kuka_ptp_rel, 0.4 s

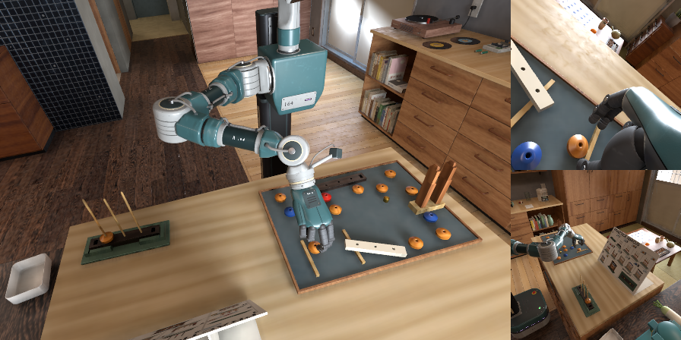R joints 97 51 -100 106 60 -63 63, 599 -154 863, 1 1 -100, 100 1 1, 47, tips 15 16 125, 23 77 126, 7 77 125, -10 40 66, -22 39 60. Torso joints 562. Base. Camera 980 -398 1444, -74 20 -64, 30 95 -6

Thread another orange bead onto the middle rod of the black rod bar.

PTP_REL {A1 -3.52, A2 -0.44, A3 -0.80, A4 -0.46, A5 -3.80, A6 1.81, A7 1.82}
GRIP(46.7)
